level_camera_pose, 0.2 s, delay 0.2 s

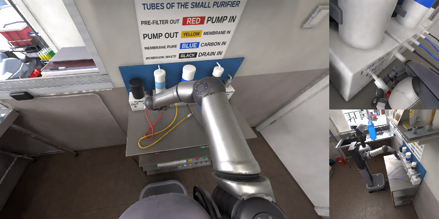R -20 575 462, -23 92 32, 93 11 36, 4, tips 15 27 90, 15 49 91, 5 38 52, -8 37 46. Base. Head -8 52. Camera 608, 0 79 62, 100 0 0
R495644366477592532593511536004t500500500i500500500m500500500r500500500 B500500500 E500500

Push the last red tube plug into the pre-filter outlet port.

R495643369476592531591511539000t502514493i503487492r500500501
